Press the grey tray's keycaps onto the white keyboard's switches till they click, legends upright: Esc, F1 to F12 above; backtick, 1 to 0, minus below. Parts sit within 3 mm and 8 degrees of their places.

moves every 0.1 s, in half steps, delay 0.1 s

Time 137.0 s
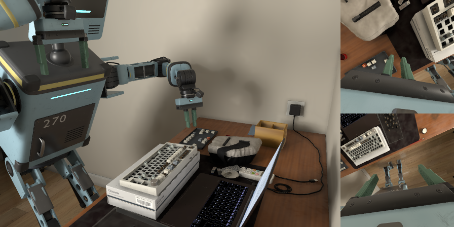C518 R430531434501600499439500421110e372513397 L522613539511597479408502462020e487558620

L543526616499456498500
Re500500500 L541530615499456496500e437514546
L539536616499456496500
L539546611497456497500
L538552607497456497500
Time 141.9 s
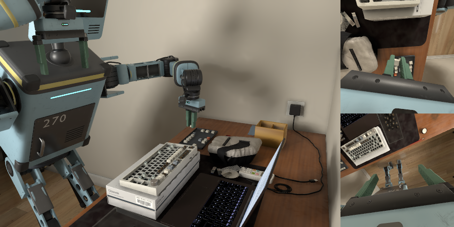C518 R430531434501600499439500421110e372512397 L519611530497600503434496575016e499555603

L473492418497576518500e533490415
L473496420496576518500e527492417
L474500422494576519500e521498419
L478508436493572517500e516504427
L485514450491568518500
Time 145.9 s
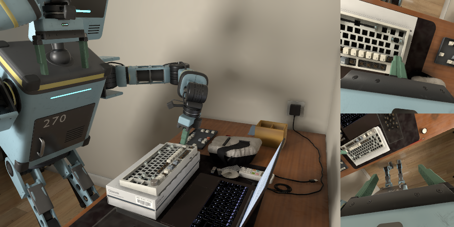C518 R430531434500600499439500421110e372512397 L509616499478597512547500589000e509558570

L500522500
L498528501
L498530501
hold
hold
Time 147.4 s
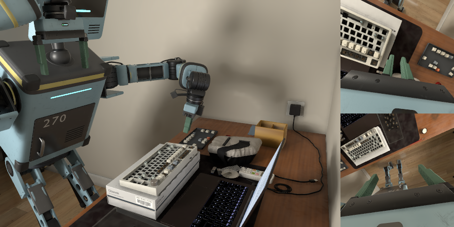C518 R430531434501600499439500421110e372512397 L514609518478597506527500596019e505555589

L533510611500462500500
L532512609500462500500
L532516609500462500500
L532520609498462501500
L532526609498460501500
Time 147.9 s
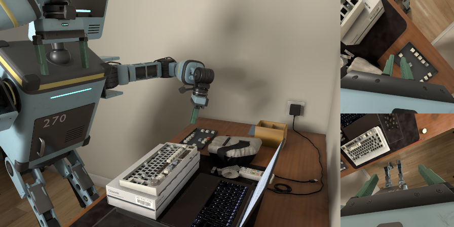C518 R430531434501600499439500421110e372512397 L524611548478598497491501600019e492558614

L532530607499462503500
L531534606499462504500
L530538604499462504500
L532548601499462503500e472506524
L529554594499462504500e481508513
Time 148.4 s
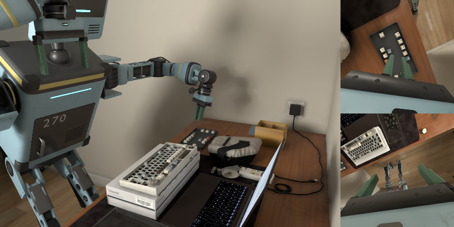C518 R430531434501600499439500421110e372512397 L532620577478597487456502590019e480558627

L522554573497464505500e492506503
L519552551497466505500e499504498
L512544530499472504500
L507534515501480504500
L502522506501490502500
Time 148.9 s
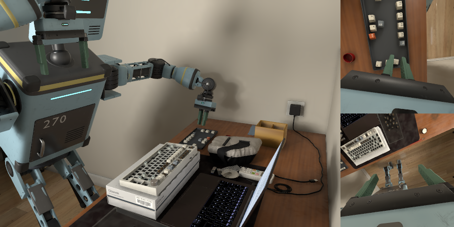C518 R430531434500600499439500421110e372513397 L538634595479595478429501571019e478560628

L500514500
hold
L500502500
hold
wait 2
L502512499
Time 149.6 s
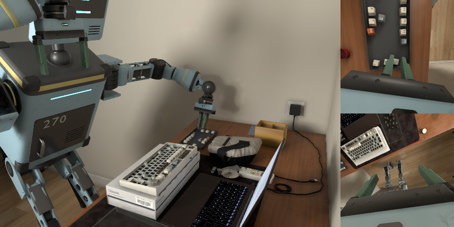C518 R430531434500600499439500421110e372513397 L539637596479595478426500567019e479560628

L503522501501500497500
L501522502
L500514500
L500510500
L500506500
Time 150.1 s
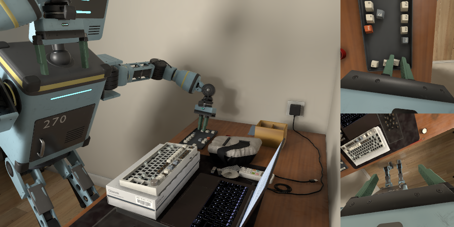C518 R430531434500600499439500421110e372513397 L539642596480596478426500568019e480561627

hold
hold
L500500500500500500497
L500500500500500500496
hold
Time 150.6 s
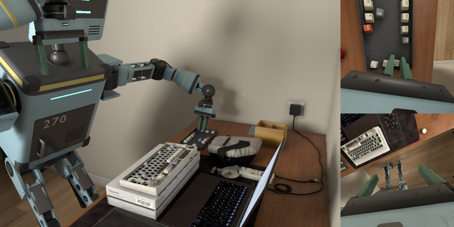C518 R430531434500600499439500421110e372513397 L539642596480596478426500567016e480561627

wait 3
L499488496
L497472491
L492458475500498500500
L484450457500496500500
L473444427500496500500
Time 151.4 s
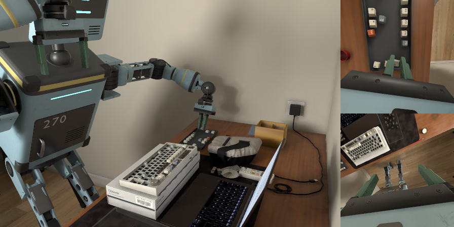C518 R430531434500600499439500421110e372513397 L538637593481596478426501567016e478560628

L468442403500494500500
L463446390500494500500
L459454385498494501500
L459462385498494501500
L461466382497494499500
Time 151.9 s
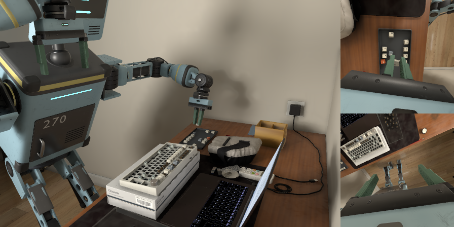C518 R430531434500600499439500421110e372513397 L528621565483596476422501563016e480559627

L460470381497494499500
L460472381498494501500
L460476381500494500500e552502447
L458478381500494500500e554496440
L458480381497494499500
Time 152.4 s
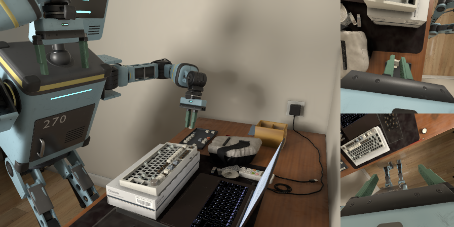C518 R430531434501600499439500421110e372513397 L516613532485596475419503558016e492559614

L457482379497494499500
L459484379497494499500
L459486379498494501500e549494399
L459490379500494500500e542492393
L457492379499494498500e535494389
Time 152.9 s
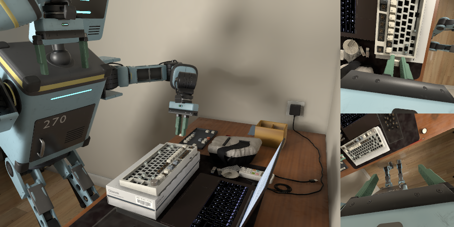C518 R430531434500600499439500421110e372513398 L506609502487595473416504554016e504559594

L457498379497492499500e525496386
L461504382497492499500e516500385
L466508399497494499500e507502403
L472514423497496499500e501504422
L482516447497496499500
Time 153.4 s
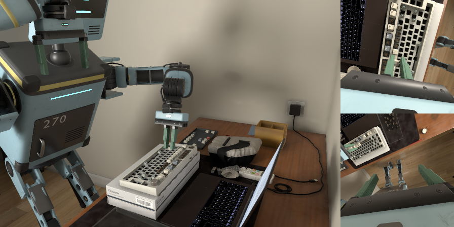C518 R430531434500600499439500421110e372513397 L494610469489595471413505548016e510558560

L489516466
L494514483498498501500
L498512494
L502508499
L500504500
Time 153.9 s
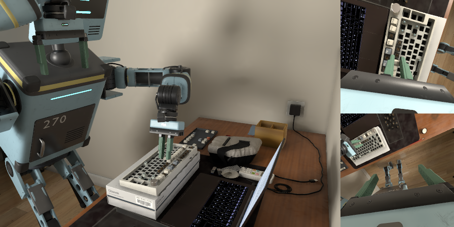C518 R430531434500600499439500421110e372513398 L491613462490595470412506547016e509560555

hold
hold
hold
L500510500
L502518499
L502518499
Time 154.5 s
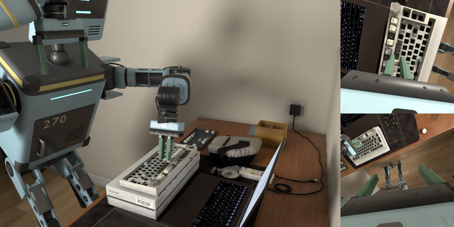C518 R430531434500600499439500421110e372513397 L491614462490595470412506547016e509561555

L501512497
L499508498
L500506500502500499503
L500504500
L500502500
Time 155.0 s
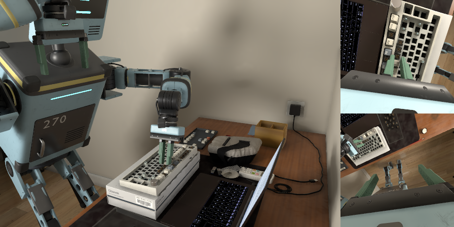C518 R430531434500600499439500421110e372513397 L491618462490595470412506547019e509562555

hold
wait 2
L501498502
L501490504
L503482508
L502486506
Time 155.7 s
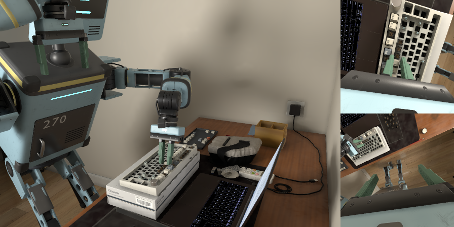C518 R430531434500600499439500421110e372513397 L492617462490595471412505547019e509562555

hold
hold
L499500498500500500481
hold
hold
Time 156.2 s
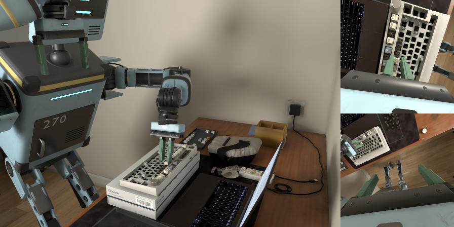C518 R430531434500600499439500421110e372513397 L492615463490595470412506547004e509561556

hold
hold
L500506500
L500512500
L502518499
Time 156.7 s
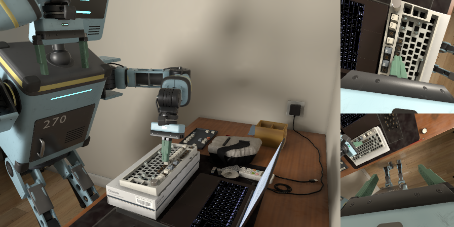C518 R430531434500600499439500421110e372513397 L492616463490595471412506547000e509561556

L501520497
L499526498500500500500
L502532499
L502532499
hold
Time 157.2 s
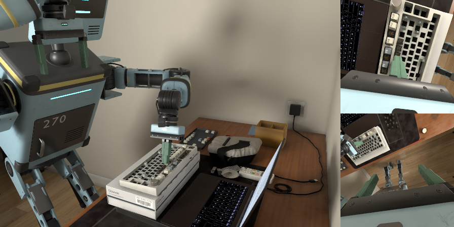C518 R429531435501600499439500421110e372513398 L492617463491595469412507547000e509563556

hold
L501506497
L500484500
L501472504
L503468514
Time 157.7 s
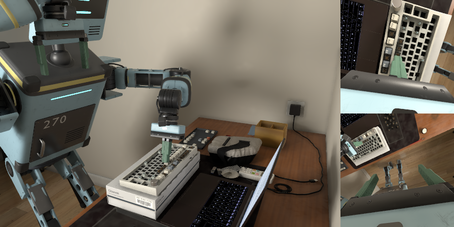C518 R430531434500600499439500421110e372513397 L492615463490595470412506547000e509561556

L508470535504492505500e502480531
L515474556509482509523e502480550
L522480583513474515500e499486568
L526484603516470516500e496492582
L529490613518468517500e491494585
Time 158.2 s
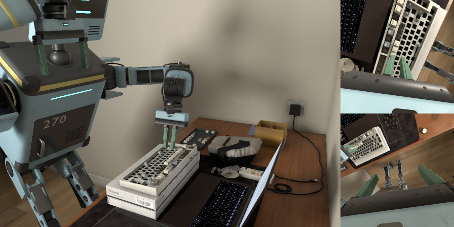C518 R430531434500600499439500421110e372513397 L497608481486596477405494530023e509557571

L528496615520468516500e485494587
L528502615522468514500
L528504615522466514500
L529508617522466514500
L528510615523468511500
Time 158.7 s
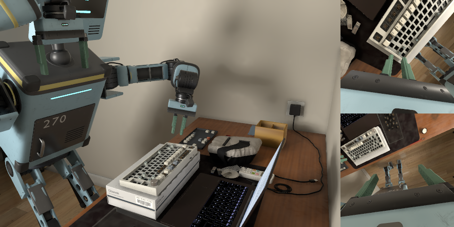C518 R430531434501600499439500421110e372513397 L504608509479597488402479500023e505557590

L528512615523468511500
L530514614523468511500
L528518615524466509500
L527520613526466508500
L527524613526468508500
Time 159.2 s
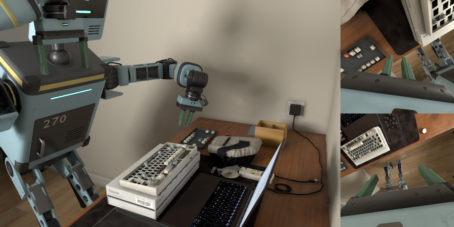C518 R430531434501600499439500421110e372513397 L513613544470595503412474461023e494559611

L527526613525470506500
L527530613527468504500
L527534613527468504500
L526542609527468504500
L524548604528470503500
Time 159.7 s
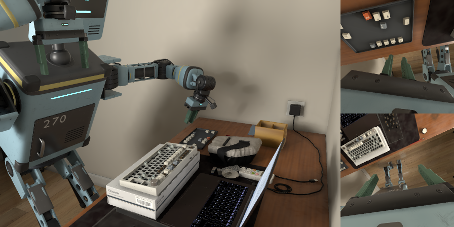C518 R430531434501600499439500421110e372513397 L520620572464592514428482433023e488560619

L520550584528472501500
L515548558525474500500
L511542534521478499500
L506532519516484499500
L501522508508492499500
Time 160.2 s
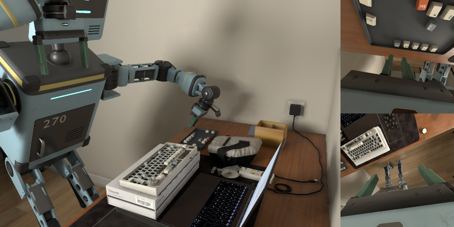C518 R430531434501600499439500421110e372513397 L524634590457587525448499415023e488563619

L501514502
hold
L500504500
L500502500
hold
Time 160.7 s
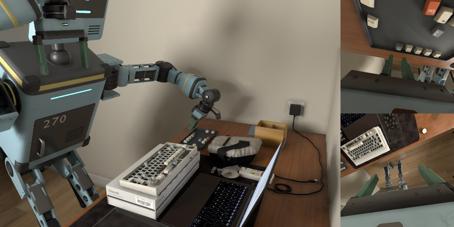C518 R430531434500600499439500421110e372513397 L524636590457587526449500414023e488563619

hold
L500500500500500500477
hold
hold
hold
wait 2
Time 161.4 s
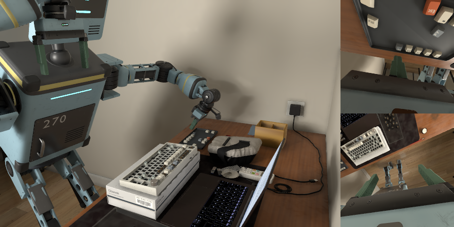C518 R430531434500600499439500421110e372513397 L524636590457587526448500414000e488563619

L500506500502500499500
L500516500
L501522502501500497500
L501518502
L500512500500500500500
L500508500
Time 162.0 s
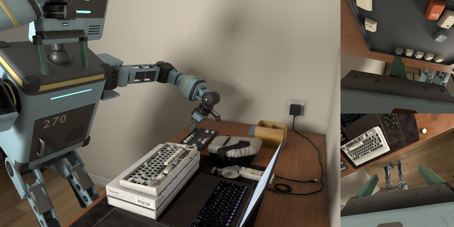C518 R430531434500600499439500421110e372513397 L525639590458587526448501414000e489564618

hold
L500502500
L504500499
L507500496
L508500493
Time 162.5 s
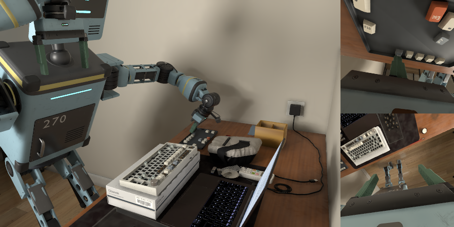C518 R430531434500600499439500421110e372513397 L525641590458587526448501414000e489564617

L510500492
L509500495
hold
hold
hold
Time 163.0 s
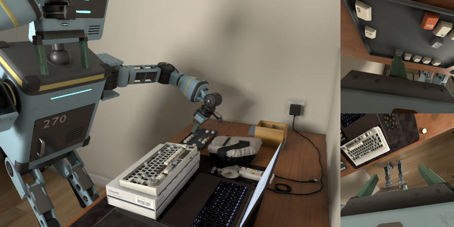C518 R430531434500600499439500421110e372513397 L527641589458587526448501414000e491565616

L500492500
L500484500
L500486500
L500492500501496497500
L504492501512474479500
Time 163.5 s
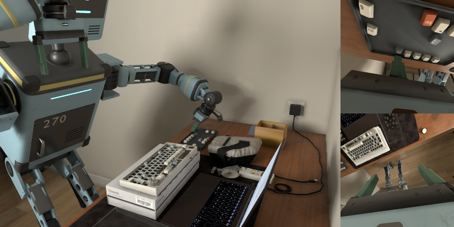C518 R430531434500600499439500421110e372513397 L527638589458587526449501414000e490564616

L511490501523450461520
L513488500525436454500
L513492500520434453500
L513496500518432452500
L513498500513432451500
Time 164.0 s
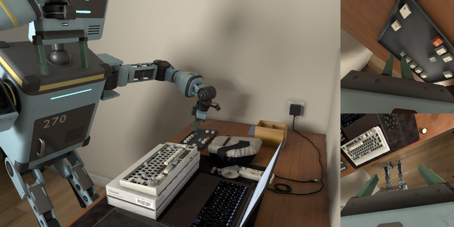C518 R430531434500600499439500421110e372513397 L530636589482595527510529405020e484561623

L510500499509432451500
L508502499505430452500
L506506500501430453500
L503508501499432454500
L499508503498446463500
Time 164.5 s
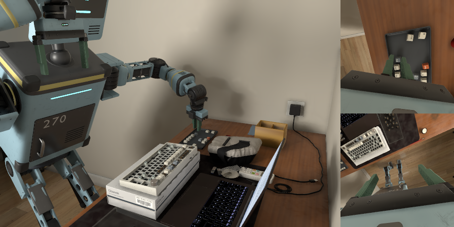C518 R430531434500600499439500421110e372513397 L532636588506596526569515430020e479559628

L499504503495462472500
L498502501497478484500
L500502500
hold
L500504500
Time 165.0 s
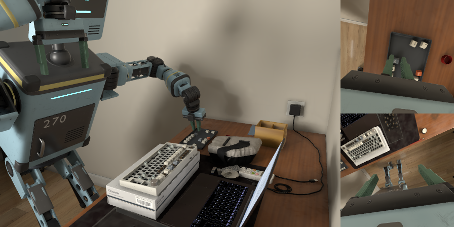C518 R430531434500600499439500421110e372513397 L532637589517595526586499449020e476558630

hold
L500500500
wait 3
L500508500
L499518498500502500500
L499520498
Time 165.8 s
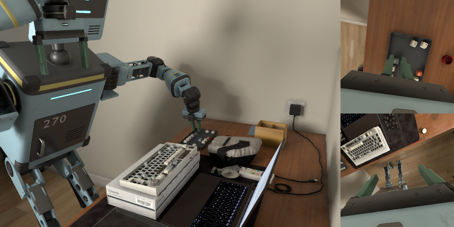C518 R430531434500600499439500421110e372513397 L532638589516595526586500449020e476558630

L500514500
L500510500
L500506500
hold
hold
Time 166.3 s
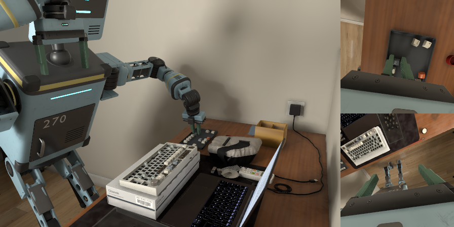C518 R430531434500600499439500421110e372513397 L532642588516595526585500448020e477559629

L500500500500500500497
hold
L500500500500500500497
hold
hold
hold
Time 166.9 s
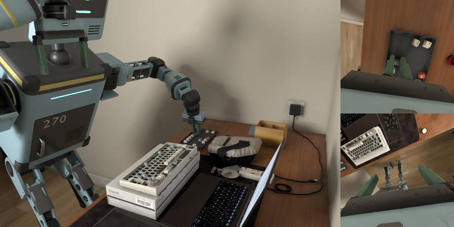C518 R430531434500600499439500421110e372513397 L532642588516595526585500448016e477559629

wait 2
L499488498
L497474492498502501500
L496458476498520507500
L494448456499540515500
L489442428498560520500
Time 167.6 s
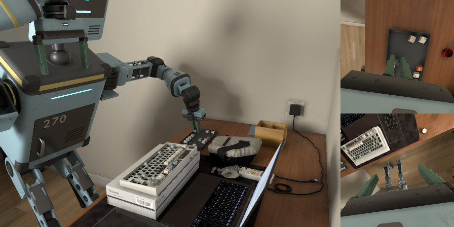C518 R430531434500600499439500421110e372513397 L531635585516596524580502439016e476558630

L484442402497574522500
L482446388494578521500
L480454382494580519500
L477460381493580517500e554506448
L474464378492580515500e556496439
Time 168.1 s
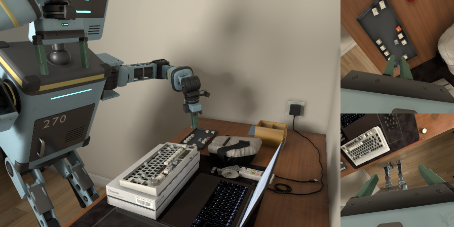C518 R430531434500600499439500421110e372513397 L525620554509599510513509401016e488561619

L473468376489582512500e553496432
L471474377489582512500
L471476377488582508500
L471476377487580504500
L471480375486580503500
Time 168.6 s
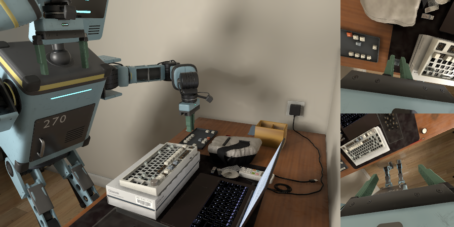C518 R430531434500600499439500421110e372513397 L518612523503600497445499416016e499560603

L469482375485580501500e534498413
L468486378485582499500e528498413
L468488378482582497500e522502415
L466496379481580494500e516508410
L467500382480578492500e511512412
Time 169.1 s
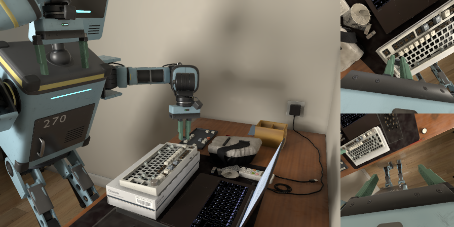C518 R430531434500600499439500421110e372513397 L509608489496599483403493479016e508561578

L471506402480576490500e505512433
L477512425481570487500
L485514450484558489500
L492516469487542492500
L495516485492524496500
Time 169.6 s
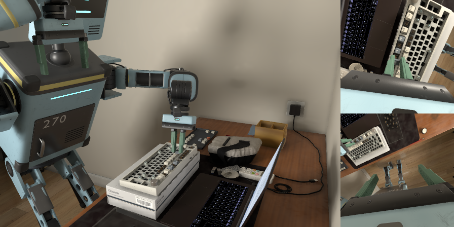C518 R430531434500600499439500421110e372513397 L502611468491595472409504541016e509564561

L498512494
L500508500
L500504500
hold
hold
hold
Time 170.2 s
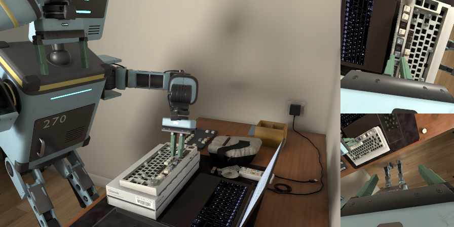C518 R430531434500600499439500421110e372513397 L502613467490595470412505547016e509566560

L502508499499498498500
L502516499
L502518499
L502514499
L500510500
L500506500500500500503
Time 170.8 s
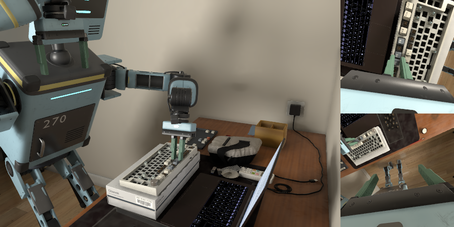C518 R430531434500600499439500421110e372513397 L502616466491595470412506546016e509568560

L500504500
hold
hold
hold
hold
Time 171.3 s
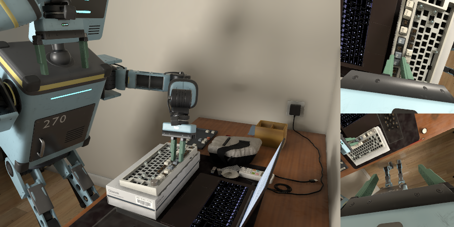C518 R430531434500600499439500421110e372513397 L502617466491595470412506546018e509568560

L500498500
L501488502
L501482502
L501486502
hold
hold
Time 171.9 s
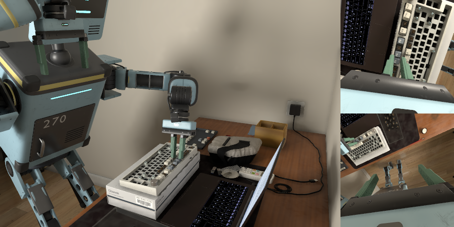C518 R430531434500600499439500421110e372513397 L502615467491595470412506546019e509567561

hold
L500500500500500500481
hold
hold
hold
L500504500
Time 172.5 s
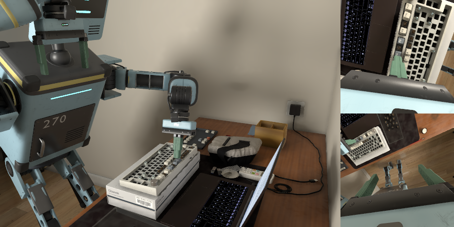C518 R430531434500600499439500421110e372513397 L502615467491595470412506546000e509567561

L500510500
L500516500
L499520498
L499522498
L501528497
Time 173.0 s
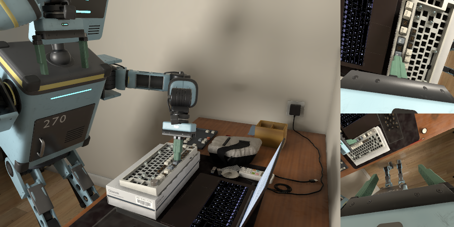C518 R430531434501600499439500421110e372513397 L502617467491595469412507546000e509568561

L501530497
hold
hold
L499506498
L499484498
L501470502
